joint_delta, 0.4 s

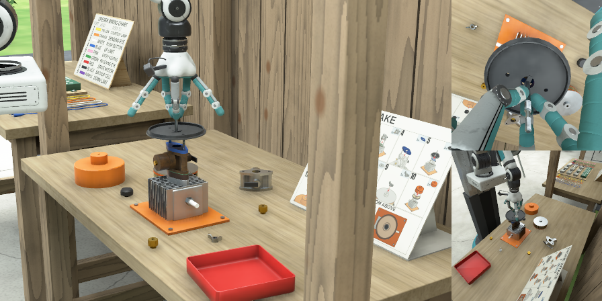R joints 6 17 126 0 37 -78, 473 -42 1005, 0 0 -100, 30 95 0, 4, tips 0 -9 147, 105 -34 136, 7 9 147, -6 8 148, -106 -34 135. Torso joints 762. Base. Camera 31 -1671 1395, 32 91 -28, 94 -33 0

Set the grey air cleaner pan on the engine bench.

R551514406500581448496t500508495i489503507m496494496r505491495l510503507 B500500500
